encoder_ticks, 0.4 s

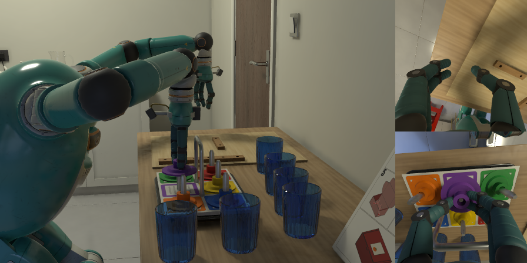R joints 111 97 -60 130 111 -94 -27, 387 -269 105, -4 1 -100, 1 100 1, 20, tips 0 -20 145, 12 18 147, -12 16 146. L joints 122 92 -80 85 -77 96 -47, 547 421 122, 1 0 -100, 36 -93 1, 37, tips 0 28 146, 12 -27 147, -12 -27 147. Torso joints 316. Base. Camera 289 -1390 436, 12 97 -22, 99 -13 -1
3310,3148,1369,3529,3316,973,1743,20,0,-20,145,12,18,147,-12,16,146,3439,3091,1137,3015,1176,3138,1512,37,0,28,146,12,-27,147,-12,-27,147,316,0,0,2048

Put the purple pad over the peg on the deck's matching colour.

3245,3148,1343,3558,3249,1038,1746,6,0,-9,141,12,6,143,-12,9,144,3439,3092,1137,3015,1176,3138,1512,38,0,28,146,12,-27,147,-12,-27,146,316,0,0,2048
